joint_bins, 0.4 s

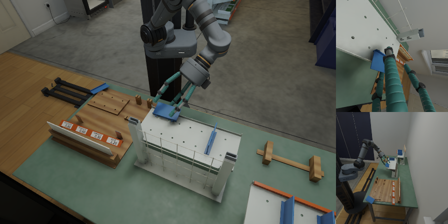R joints 14 -55 32 100 -77 83 -8, 614 14 217, 39 -66 -64, 64 -31 70, 80. Torso joints 703. Base. Camera 1125 27 768, -66 -1 -75, 2 100 -3

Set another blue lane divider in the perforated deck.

128 128 128 128 128 128 127 71 128 128 128 128
